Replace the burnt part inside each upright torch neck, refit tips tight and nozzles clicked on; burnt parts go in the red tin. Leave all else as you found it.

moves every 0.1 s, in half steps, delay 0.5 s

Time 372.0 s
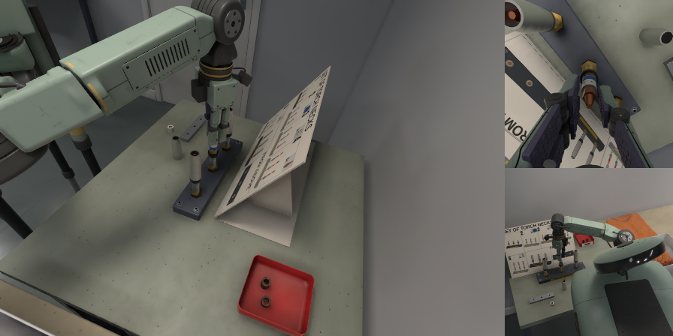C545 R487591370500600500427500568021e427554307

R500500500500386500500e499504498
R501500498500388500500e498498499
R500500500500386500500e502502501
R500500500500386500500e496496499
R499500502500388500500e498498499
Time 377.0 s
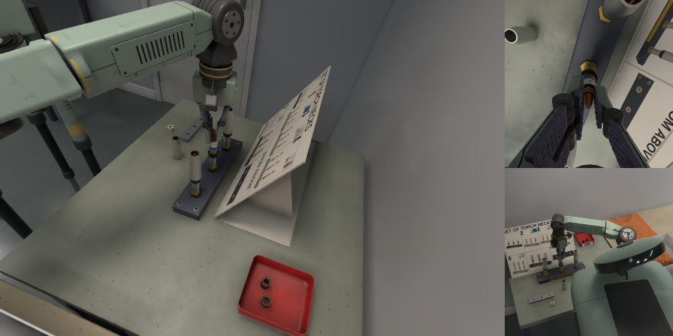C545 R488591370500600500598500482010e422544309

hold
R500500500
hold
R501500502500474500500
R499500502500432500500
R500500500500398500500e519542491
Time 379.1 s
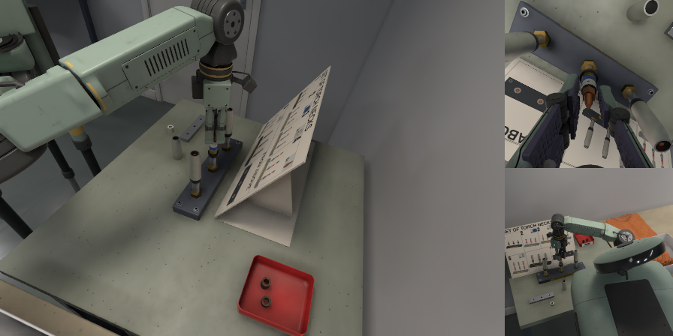C545 R488591370500600500457500590021e427554307

R500500500500386500500
R500500500500388500500e498496499
R500500500500388500500e500500500
R500498500500388500500e500500500
R500500500500386500500e500502500
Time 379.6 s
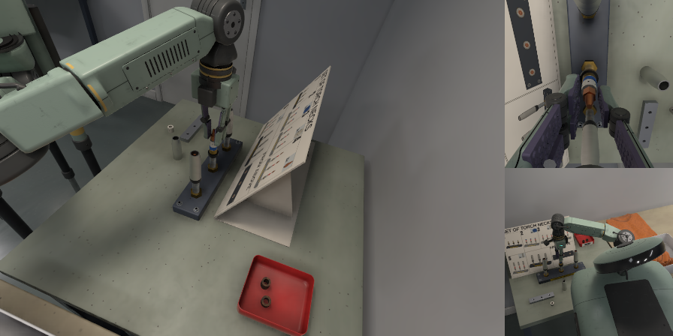C545 R487591370500600500401500513021e427554307

R500500500500388500500e498496499
R500500500500386500500e498496499
R500500500500386500500
R500502500500412500500
R500500500500454500500
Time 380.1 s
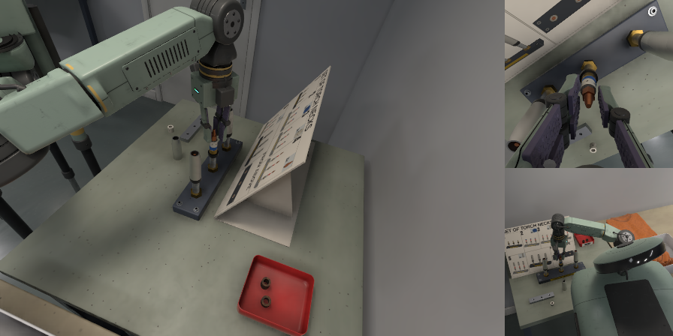C545 R488591370500600500436500423021e427554307

R500500500500486500500
hold
R500500500500500500479
hold
hold
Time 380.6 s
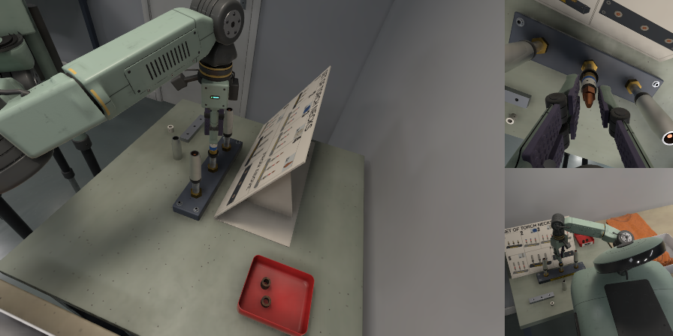C545 R488591370500600500521500402021e428557307

hold
hold
hold
hold
hold
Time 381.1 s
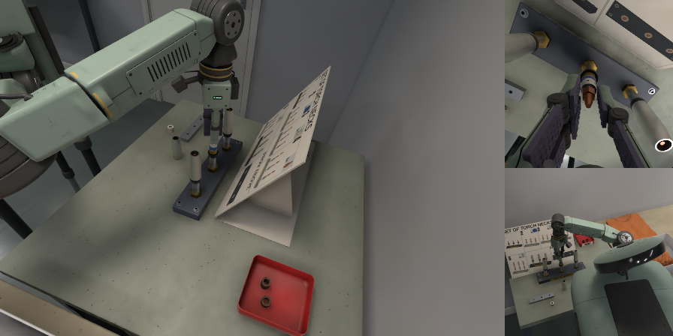C545 R488591370500600500522500402012e428557307

R499500502500524500500
R499500502500568500500
R499500502500600500500e480460503
R500500500500612500500
R500500500500614500500
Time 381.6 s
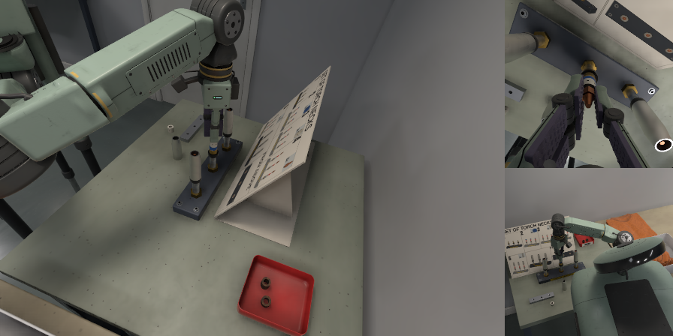C545 R488591370500600500522500402011e428557307

R500500500500614500500
R500500500500612500500e493486502
R500500500500612500500
R500500500500614500500e502504499
R500500500500614500500e500500500
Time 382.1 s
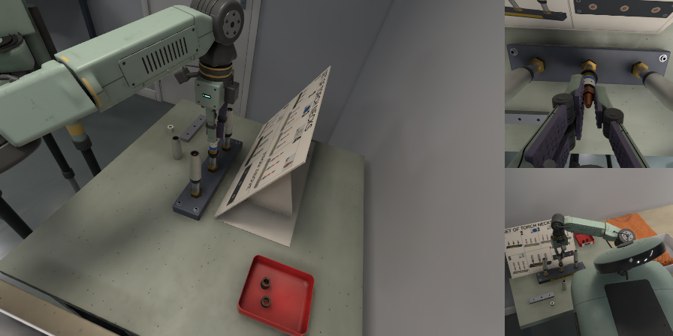C545 R487591370500600500453500412010e424548308

R500500500500614500500e502506499
R500500500500614500500e498494501
R500500500500614500500e501504498
R500500500500614500500e498496501
R500500500500614500500e499504498
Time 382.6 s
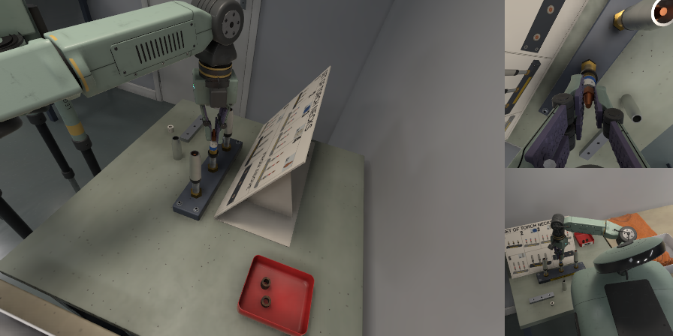C545 R487591370500600500400500492010e423546308

R500500500500612500500e498494501
R501500498500612500500e501502498
R501500498500614500500e498496501
R501500498500612500500e501504498
R500500500500616500500e498494501
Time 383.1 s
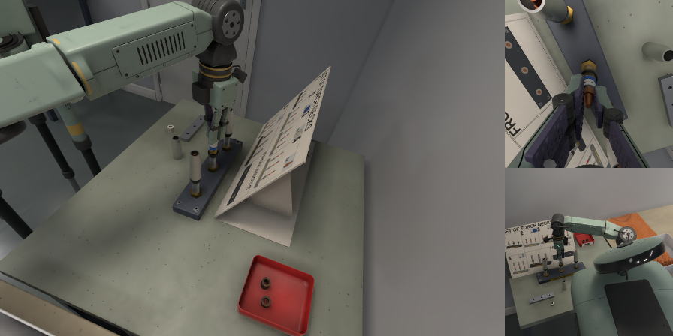C545 R487591370500600500441500580010e423545308

R500500500500612500500e501502498
R498500499500616500500e501506498
R498500499500614500500e502508499
R498500499500614500500e500500500
R498500499502612501500e497500497
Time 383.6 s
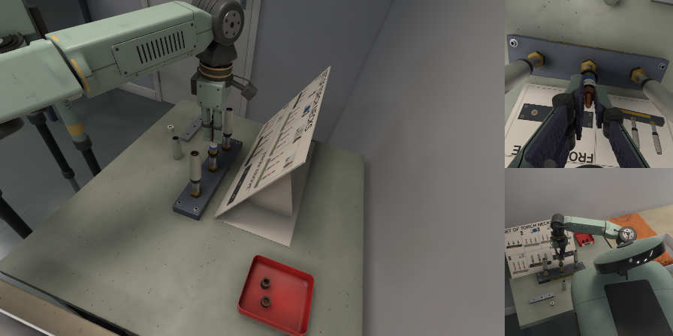C545 R488591370500600500535500594010e423545308

R498500499502612501500
R498500499500588500500e490478505
R498500499499546502500
hold
hold
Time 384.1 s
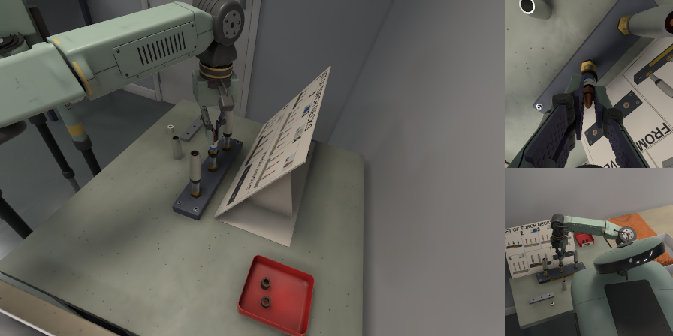C545 R488591370500600500598500519010e423545308

R498500499500500500510
hold
hold
hold
hold
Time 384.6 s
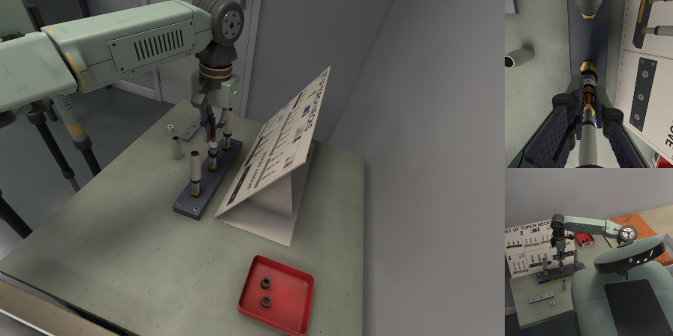C545 R488591370500600500595500469010e422543309

R500500500
R501500502499492502500
R501500502500454500500
R500500500500414500500
R500500500500392500500
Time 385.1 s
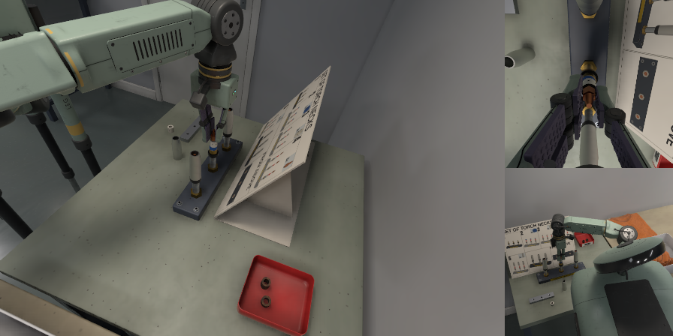C545 R487591369500600500595500469020e421542309

R500500500500386500500
R500500500500386500500e521546494
R500500500500388500500
R500502500500386500500e506512500
R500500500500386500500
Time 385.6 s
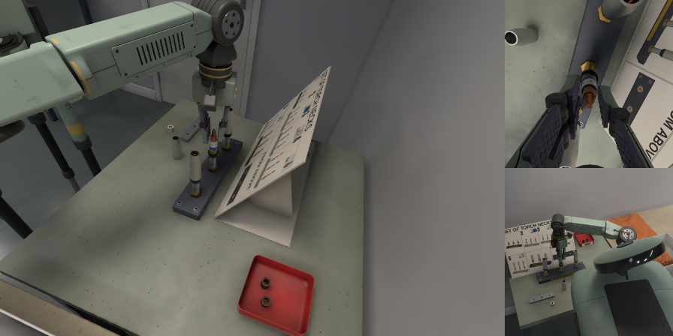C545 R488591370500600500598500518021e424547308

R500500500500384500500e496492501
R500500500500386500500
R500500500500386500500e496490501
R499500502501388498500
R500500500501388498500e496494499
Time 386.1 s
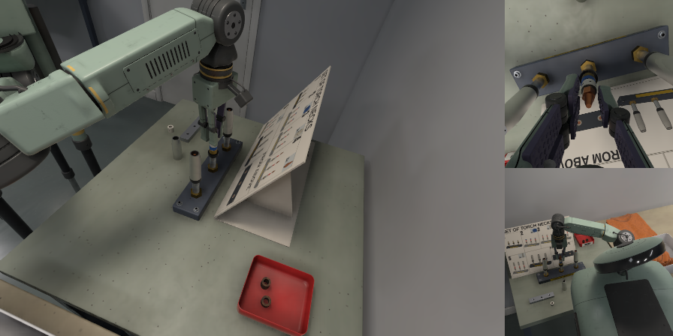C545 R487591370500600500528500596021e427554307

R500500500500388500500e498498499
R501500498500384500500e502502501
R500500500500388500500e500500500
R500500500500388500500e500498500
R500500500500388500500e496492501
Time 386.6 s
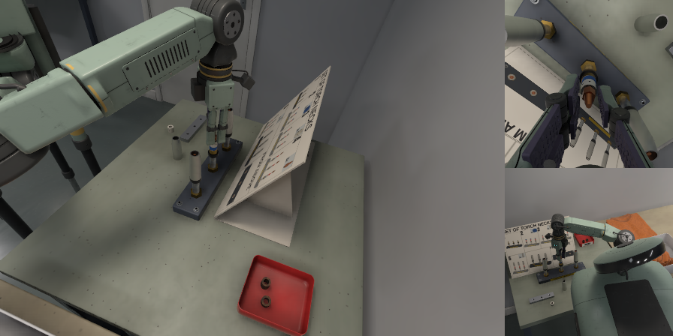C545 R487591370500600500442500581021e427554307

R500500500500384500500
R500500500500386500500e498498499
R500500500500386500500
R500500500500386500500e498496499
R500500500501388498500e498500499
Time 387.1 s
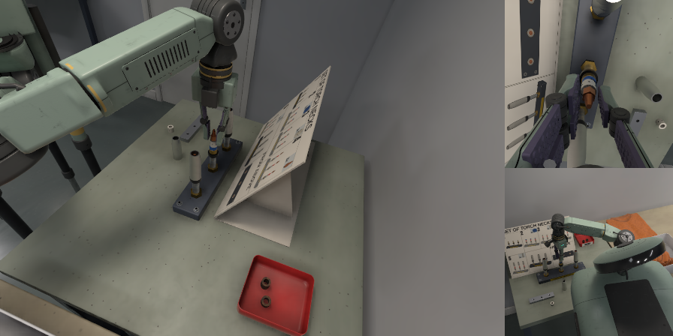C545 R488591370500600500400500493021e427554307

R500500500501386498500e494490500
R500500500500388500500e500498500
R500500500500392500500
R500500500500430500500
hold
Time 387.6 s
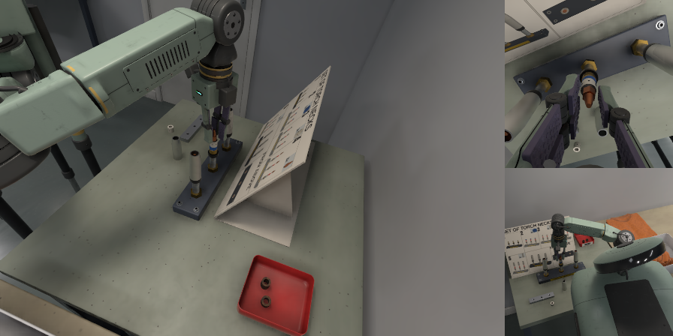C545 R488591370500600500453500412021e427554307

hold
R500500500500500500479
hold
hold
hold
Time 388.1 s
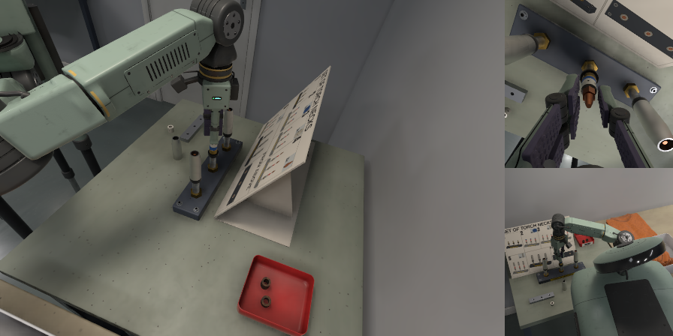C545 R487591370500600501521501402021e428556307

hold
hold
hold
hold
R499498502500508500500
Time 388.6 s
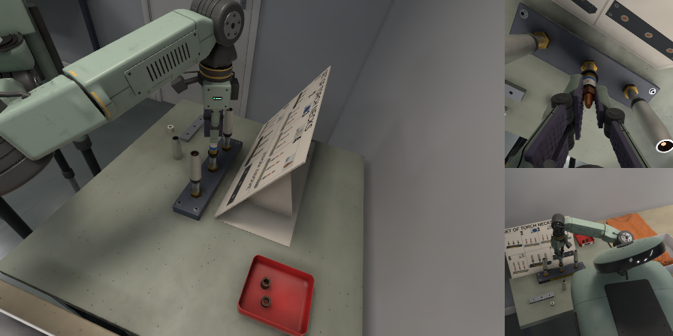C545 R488592370500600500521500402012e428556307

R499498502500546500500
R499500502500586500500
R500498500500608500500e480458505
R500498500500610500500
R500498500500614500500
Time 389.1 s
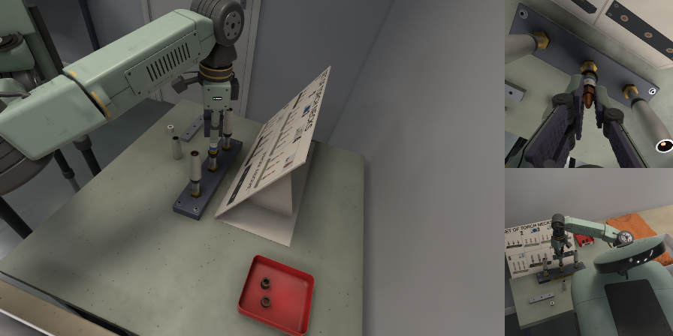C545 R488592369500600500519500402011e428556307

R500498500500612500500e493482504
R500498500500614500500
R500498500500614500500e502502501
R500498500500614500500
R502498501500614500500e504506499
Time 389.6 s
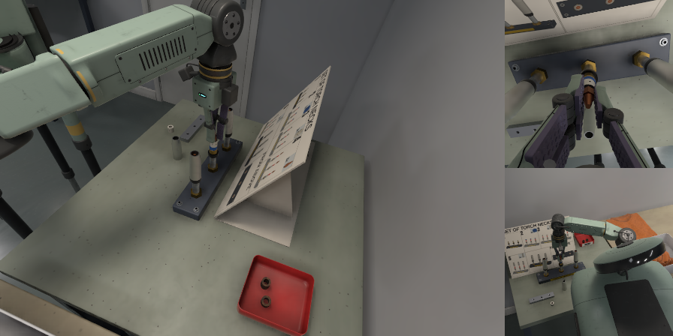C545 R487592370500600500429500430010e423547308

R500498500500614500500e500498500
R500498500500612500500e502506499
R500498500500614500500e498494501
R500498500500612500500e502502501
R500498500500612500500e498494501
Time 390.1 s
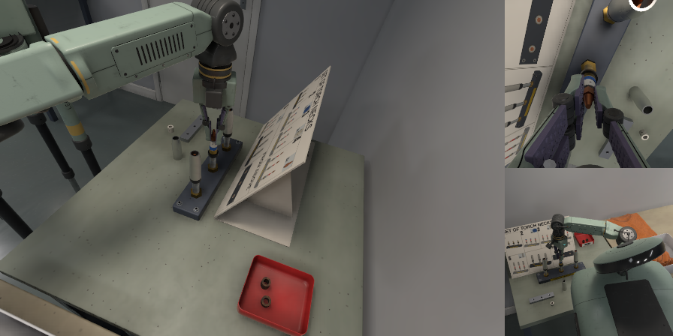C545 R487592370500600500401500514010e423545308

R501498498500612500500e502506499
R501498498500612500500
R501498498500614500500e500500500
R500498500500612500500e501504498
R500498500500616500500e505510497
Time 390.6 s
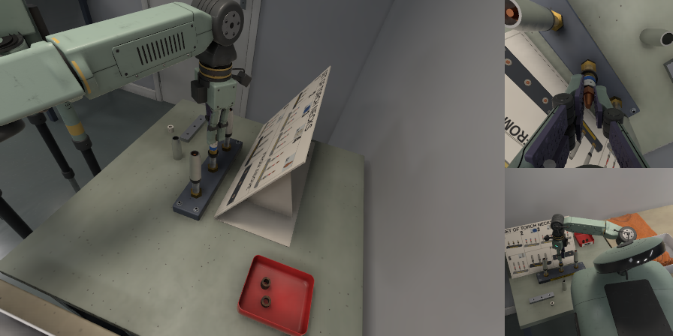C545 R487592370500600500458500591010e423545308

R498498499500614500500e498500499
R498498499500612500500e500502500
R498498499500612500500e498496501
R498498499500614500500e501502498
R498498499500614500500
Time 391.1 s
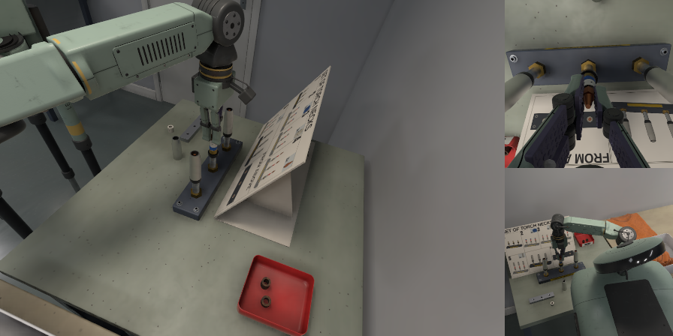C545 R488592370500600500555500584010e423546308

R498498499500608500500
R498500501502572501500
hold
R498500501499506502500
hold
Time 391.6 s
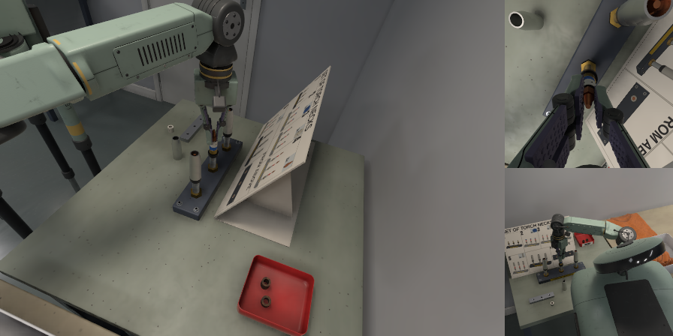C545 R488592369500600500600500501011e423545308

hold
R498500501500500500515
hold
hold
R500500500
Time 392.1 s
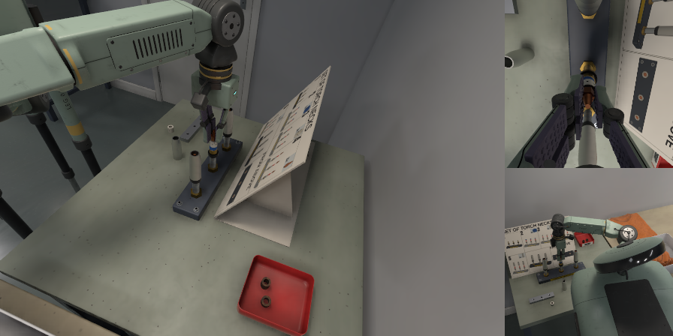C545 R488592370500600500595500469011e421541309

hold
hold
R500478500
R498458499502500501516e500490506
R493442504e497484510
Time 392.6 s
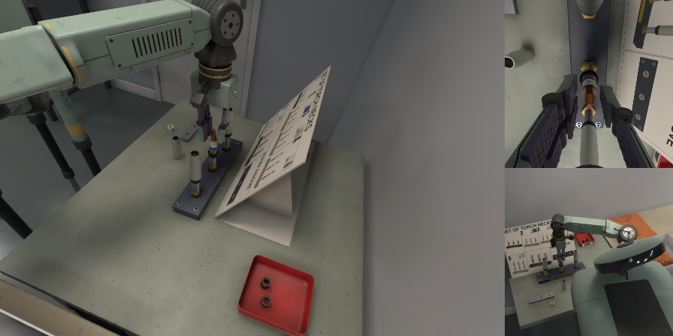C545 R487592370500600500595500469026e421541309

R483442509500498500500e493480508
R458462521498486499500
R437492531500472500500
R419526541499456502500
R417544542499446502500
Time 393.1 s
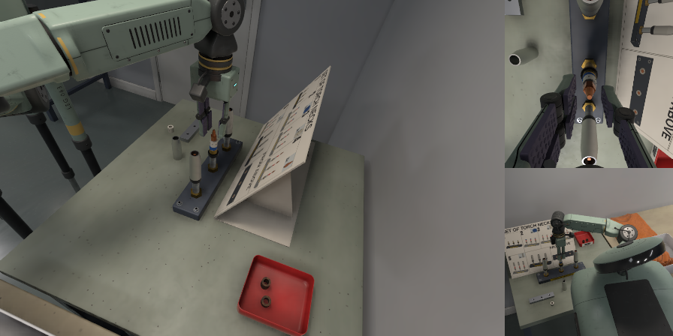C545 R487585370500600501595500469034e420539310

R424556540500440500500e504542478
R439560532502440501500e513552479
R455560524501438502500e520554483
R473552515499440502500e520548487
R485540508499450502500
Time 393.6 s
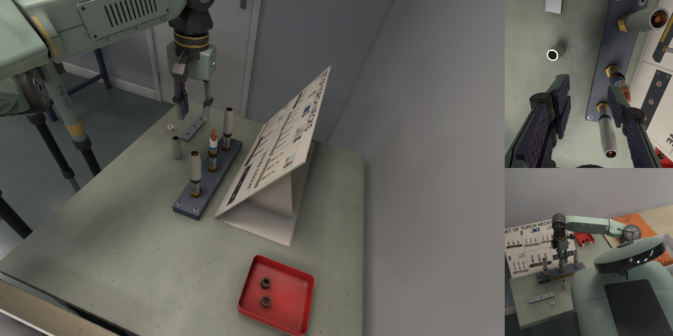C545 R471584378500600499600500497042e417539308

R493530504500462500500
R498514501502480501500
R500504500
R501500498500498500500
hold
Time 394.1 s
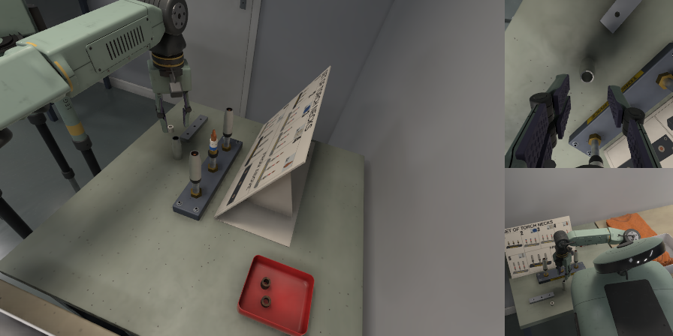C545 R461598384500600500588500547042e421551304

R500500500
R500504500
R500522500
R500544500
R502552501
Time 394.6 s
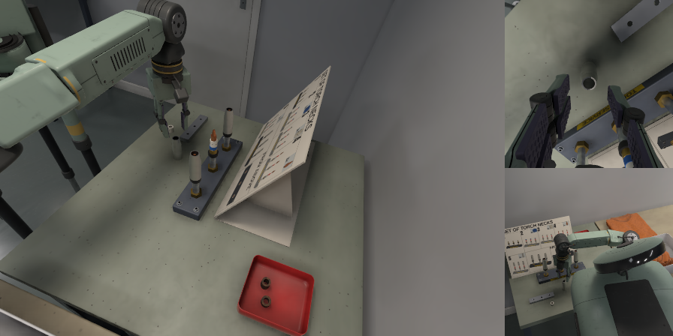C545 R460600384500600500583500555042e421553303

R500550500
R500544500
R500538500e506524495
R499534502
R500526500
R500520500
